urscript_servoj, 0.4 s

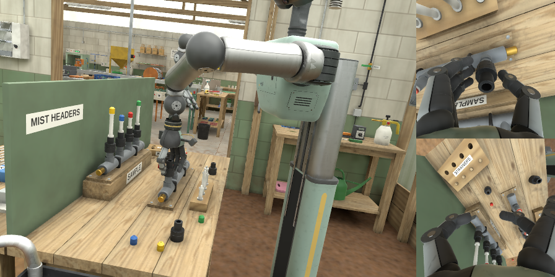R joints 133 69 -130 117 -84 13 -8, 436 -401 283, 0 0 -100, -78 62 0, 47, tips 0 -33 129, 23 103 129, 0 31 130, -23 103 129. L joints 91 18 -109 102 -71 -3 47, 465 51 118, -1 0 -100, 60 80 0, 46, tips 0 33 145, 23 -31 146, 0 -31 147, -23 -31 146. Torso joints 815. Base. Camera 512 1092 483, -16 -96 -22, -98 14 12
servoj([2.3227, 1.2105, -2.2715, 2.0439, -1.4673, 0.2197, -0.1424]) # right
rq_move(160) # right
set_thumb([0.000, -0.033, 0.129]) # right
set_index([0.023, 0.103, 0.129]) # right
set_middle([0.000, 0.031, 0.130]) # right
set_ring([-0.023, 0.103, 0.129]) # right
servoj([1.5797, 0.3085, -1.9044, 1.7732, -1.2473, -0.0539, 0.8159]) # left
rq_move(162) # left
set_thumb([0.000, 0.033, 0.145]) # left
set_index([0.023, -0.031, 0.146]) # left
set_middle([0.000, -0.031, 0.147]) # left
set_ring([-0.023, -0.031, 0.146]) # left
set_torso([0.815])
set_base([0.000, 0.000, 0.0000])

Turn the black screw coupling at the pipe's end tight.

servoj([2.3268, 1.2103, -2.2690, 2.0434, -1.4722, 0.2238, -0.1432]) # right
servoj([1.5875, 0.3104, -1.9051, 1.7746, -1.2425, -0.0439, 1.6674]) # left
set_thumb([0.000, 0.032, 0.145]) # left
set_index([0.023, -0.031, 0.147]) # left
set_middle([0.000, -0.031, 0.146]) # left
set_torso([0.812])
